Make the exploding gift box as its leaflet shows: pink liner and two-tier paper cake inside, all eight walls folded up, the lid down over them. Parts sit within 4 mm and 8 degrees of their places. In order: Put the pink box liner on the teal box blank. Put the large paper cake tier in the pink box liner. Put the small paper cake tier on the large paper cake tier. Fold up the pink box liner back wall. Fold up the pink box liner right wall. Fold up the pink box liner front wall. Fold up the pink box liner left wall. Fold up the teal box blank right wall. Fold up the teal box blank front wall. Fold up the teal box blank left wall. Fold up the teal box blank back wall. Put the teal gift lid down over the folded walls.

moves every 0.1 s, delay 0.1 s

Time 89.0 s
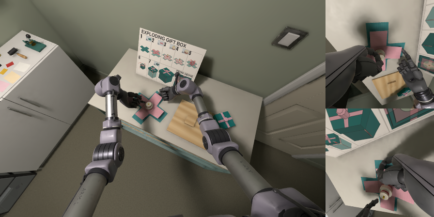C568 R488684351403524495521594527000t532578595i526610621m505540564r489537559l473537555e553634270 L471671333598517495517402499000t533422594i526390621m505460564r489463559l473464554e449630254 E490568

R504500497 L507506497
R503500497 L504506498
R502501496 L501506499
R497501492 L499505499
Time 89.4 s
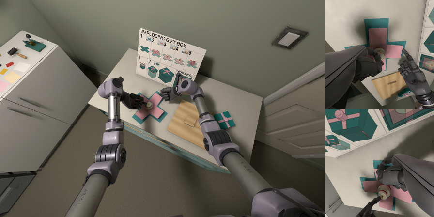C568 R490683350403524495522594527000t532578595i526610621m505540564r489537559l473537555e555635268 L473673332598517495517401499000t533422594i526391622m505460564r489463559l473464554e450631253 E490568

R491500487
R490497487 Li501494498
R493493490 L501501499
R495488492500500502500 Li501493498
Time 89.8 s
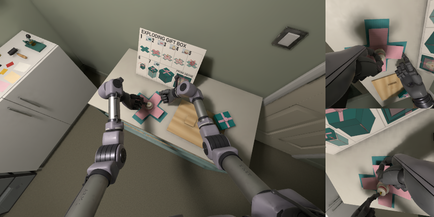C568 R487683346403524495522594528000t532578595i526610621m505540564r489537559l473537555e554638264 L473674332598517495517402499000t533422594i526395623m505460564r489463559l473464554e450631253 E490568

R494484490500500505500 Li501492497
R492483487499500506500 L500501499i501492497
R491485484499499506500
R490489483500499506500 L500500499i501490496
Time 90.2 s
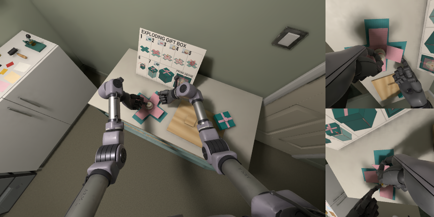C568 R485677342402519496517595527000t532578595i527611621m505540564r489537559l473537555e554641259 L473674332598517495517402499000t533422594i526394623m505460564r489463559l473464554e450631253 E490568

R489494482500500506500 Li501490496
R490498485500500505500 Li501489496
R492500488499500504500
Li501489495
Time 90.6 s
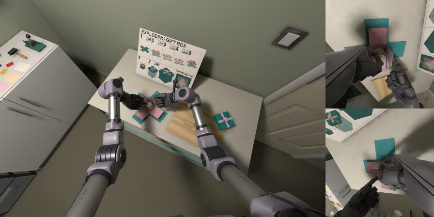C568 R480674335401512495510596527000t532578595i527611621m505540564r489537559l473537555e552644253 L473673332598517495517401499000t533422594i526392622m505460564r489463559l473464554e450631253 E490568

R500500499i500499501 Li501490495
R507500508498501500500
R514501517496502499500 Li501489495
R521501525494503499500i500499500
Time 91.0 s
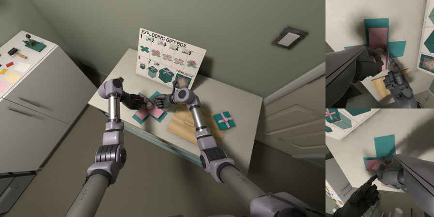C568 R480674335401510496508596525000t532578595i526610622m505540564r489537559l473537555e552644253 L473673332598517495517401499000t533422594i526392622m505460564r489463559l473464554e450631253 E490568

R526501527492505498500i500500499
R530503511489506497500
R531506490487507497500 L499502498i501489495
R531510472485508497500 Li501489495
